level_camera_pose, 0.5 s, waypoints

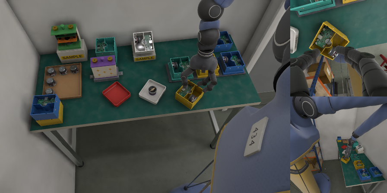R 233 872 588, 2 98 -20, 99 -5 -14, 53, tips 0 -62 176, 15 0 170, -15 27 178. Base. Camera 980, -1 85 52, 100 1 0
R558718397502598480599495486053t500500500i500500500m500500500 B500500500

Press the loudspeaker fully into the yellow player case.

R562718400501600497577501564052
